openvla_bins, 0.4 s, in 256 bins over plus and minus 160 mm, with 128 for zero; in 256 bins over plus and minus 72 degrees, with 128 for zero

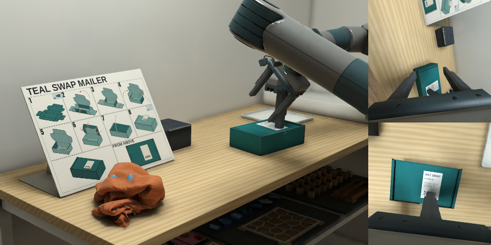R 313 6 1861, -5 95 29, 76 -16 63, 0. L 237 -52 1704, -42 61 67, -49 -78 40, 90. Base. Camera 554, 1 -97 -26

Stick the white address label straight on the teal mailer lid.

127 89 122 128 128 127 23 128 128 128 128 128 128 180 128 128 128
